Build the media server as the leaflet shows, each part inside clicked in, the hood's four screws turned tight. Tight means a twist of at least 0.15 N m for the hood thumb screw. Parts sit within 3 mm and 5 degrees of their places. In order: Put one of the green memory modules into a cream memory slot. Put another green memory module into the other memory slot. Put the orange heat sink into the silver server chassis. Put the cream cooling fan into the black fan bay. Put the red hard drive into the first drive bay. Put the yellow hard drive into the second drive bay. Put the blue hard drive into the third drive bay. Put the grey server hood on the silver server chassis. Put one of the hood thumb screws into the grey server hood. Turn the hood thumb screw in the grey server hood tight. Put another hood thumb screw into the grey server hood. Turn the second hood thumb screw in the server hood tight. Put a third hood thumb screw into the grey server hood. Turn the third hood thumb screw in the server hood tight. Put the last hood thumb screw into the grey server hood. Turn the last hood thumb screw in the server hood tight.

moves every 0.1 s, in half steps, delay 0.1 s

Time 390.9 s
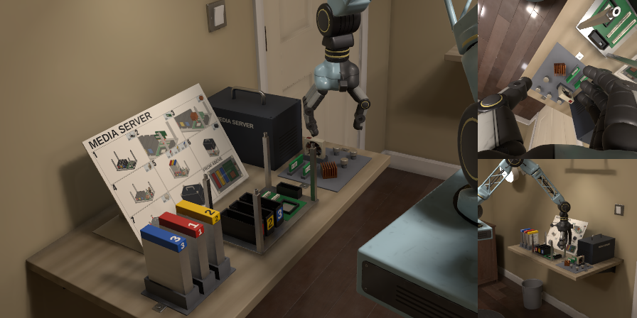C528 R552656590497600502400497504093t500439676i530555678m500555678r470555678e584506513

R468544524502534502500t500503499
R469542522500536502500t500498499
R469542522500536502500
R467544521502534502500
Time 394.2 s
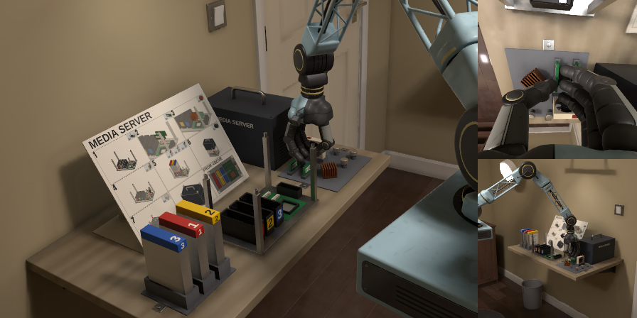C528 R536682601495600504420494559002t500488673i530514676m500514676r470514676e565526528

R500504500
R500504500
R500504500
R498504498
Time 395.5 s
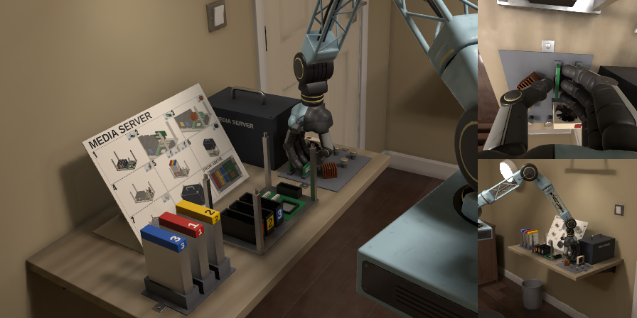C528 R536688601495600504420494559012t500481676i530517678m500517678r470517678e565529530

hold
Rt500505500i500496500m500496500r500496500
Rt500505500i500496500m500496500r500496500
Rt500499500m500496500
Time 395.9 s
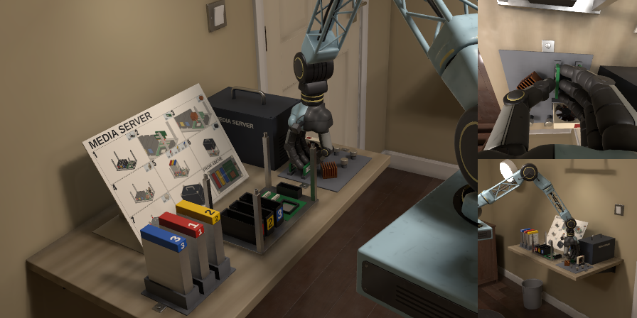C528 R536688601495600504420494559004t500485676i530513678m500513678r470513678e565529530

Rt500508497i500497499m500497499r500497499
Rt500523488i500489495m500489495r500489495
Rt500537477i500482491m500483491r500482491
Rt500538475i500480490m500480490r500480490
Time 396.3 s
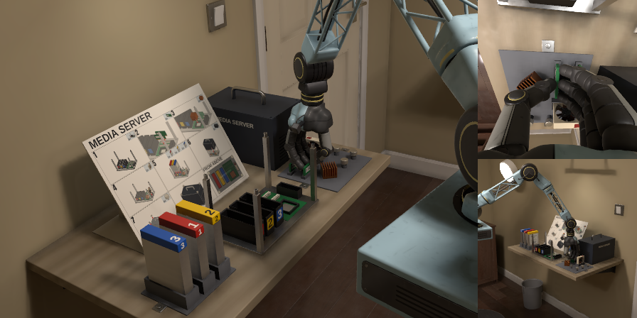C528 R536688601495600504420494559000t500487675i530511678m500511678r470511677e565529530

Ri500479490m500480490
hold
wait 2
R500486500
R500464500
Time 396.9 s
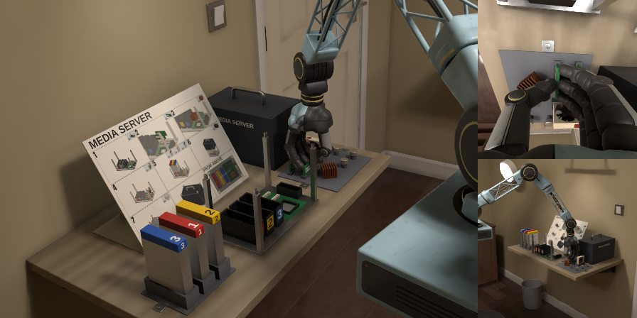C528 R536688601495600504420494559000t500488675i530511677m500511677r470511677e565529530

R500436498
R499412496
R493398494
R490396490
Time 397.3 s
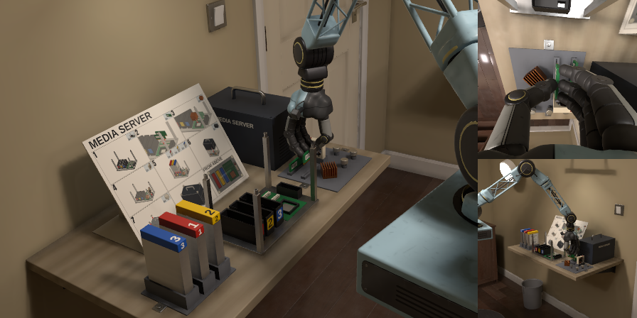C528 R536675600495600504420494559000t500488675i530511677m500511677r470511677e566521524

R485398486
R480400481
R470406471
R461414461
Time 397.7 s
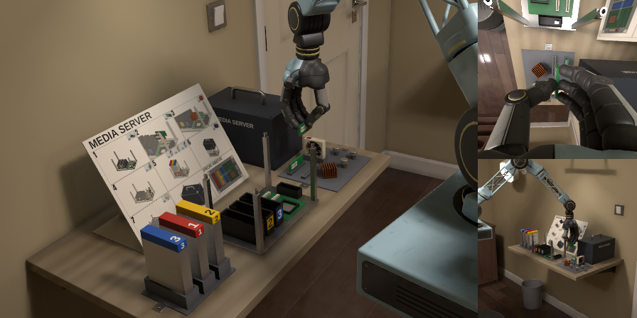C528 R532652597495600504420494559000t500488675i530511677m500511677r470511677e567508513

R450432448
R438452437500500502500
R431476432
R428498427
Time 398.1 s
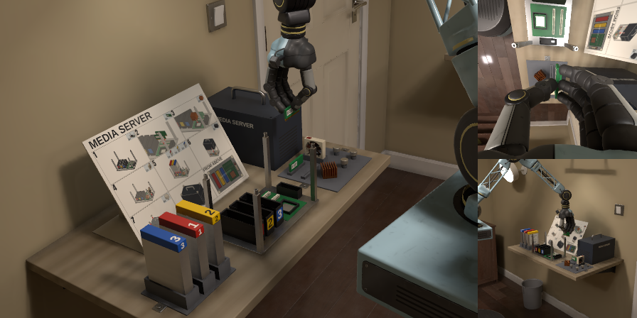C528 R522637586494600504420493559000t500488675i530511677m500511677r470511677e565499500

R429520429
R433538432
R445558443500500502500
R458578456
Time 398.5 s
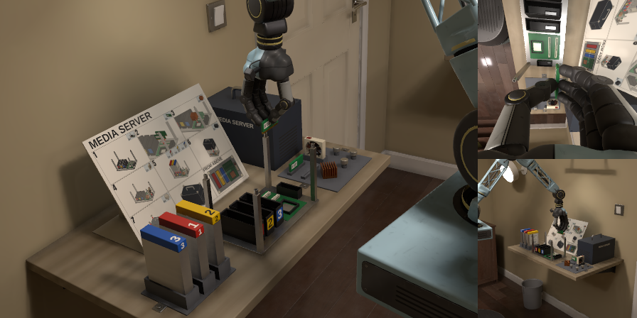C528 R506641571494600504420493559000t500488675i530511677m500511677r470511677e558497494

R475594474
R490602490
R497602497t500536477r500480490
R500600500502500500500
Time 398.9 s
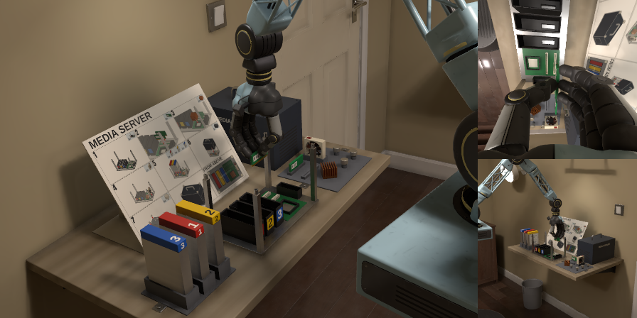C528 R500660565494600504420493559000t500488675i530511677m500511677r470511677e549504501

R500586500
R500564498
R502540498
R502524500
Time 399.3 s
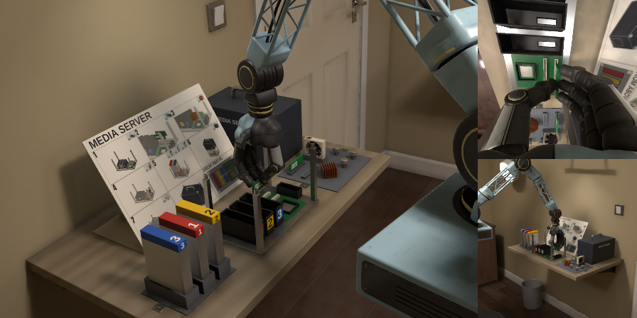C528 R500679565494600504420492559000t500488675i530511677m500511677r470511677e543515509

R500514500
hold
R500500500
hold
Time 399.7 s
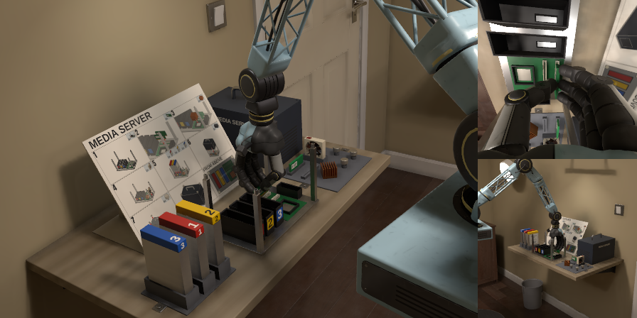C528 R500683565494600505420492559000t500488675i530511677m500511677r470511677e542517511

hold
R500502500
R500508502500500502500
R499512504
R500512502
R500508500
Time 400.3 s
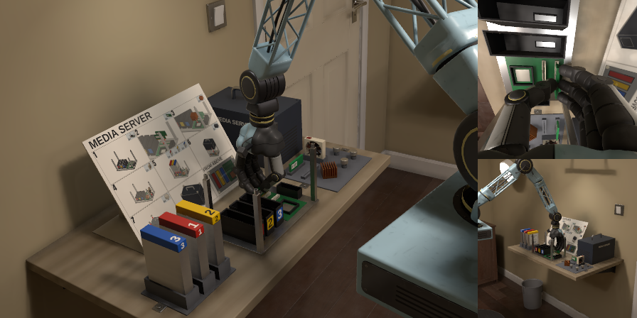C528 R500684565493600505420492559000t500488675i530511677m500511677r470511677e542518512

R500504498
hold
hold
R500512498
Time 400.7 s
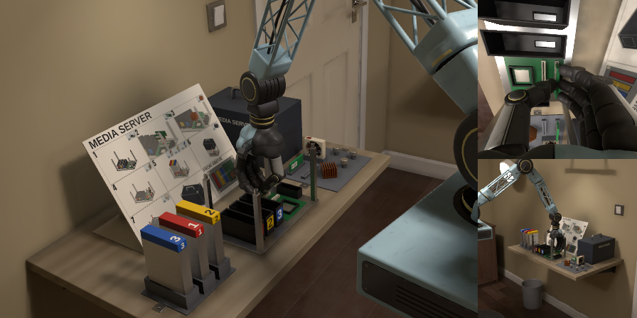C528 R500685565493600505420491559000t500488675i530511677m500511677r470511677e542519513

R500522498
R500528498502502502500
R500534498
R502532498
